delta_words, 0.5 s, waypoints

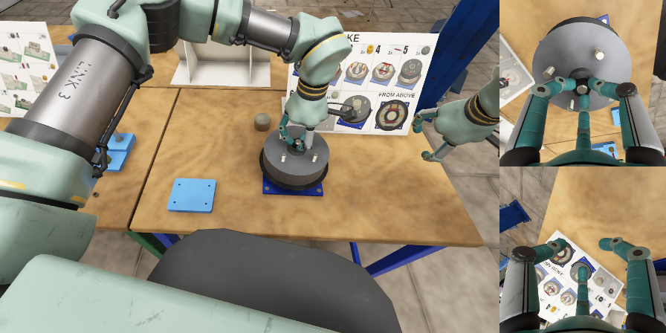R 433 398 368, 18 91 38, -98 21 -5, 56, tips 0 -36 146, 31 18 146, -31 18 147. L 124 431 391, 0 100 0, 16 0 -99, 20, tips 0 17 146, 15 -12 146, -17 -7 146. Base. Head 13 54. Camera 564, 0 81 59, 100 0 0

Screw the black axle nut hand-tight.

R right 1 close 1t500500500i500499500m500500500 L up 1 away 2 cw 18 open 2t500471481i470528473m539513470 B500500500
